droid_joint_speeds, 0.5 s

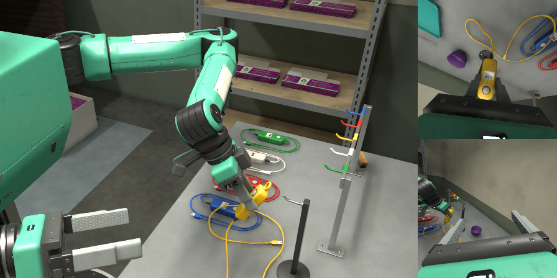R joints 29 63 -4 136 -113 43 -6, 533 -243 409, 78 62 -7, 58 -69 43, 110. L joints 91 34 -90 114 -122 87 -81, 615 101 193, 54 4 -84, -27 95 -13, 34. Torso joints 602. Camera 758 -552 805, -28 77 -57, 94 35 1

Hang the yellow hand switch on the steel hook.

[0.00, 0.00, 0.00, 0.00, 0.00, 0.00, 0.00, 0.00, 0.05, -0.02, -0.07, -0.06, 0.00, -0.06, -0.39, 1.00, 0.000]
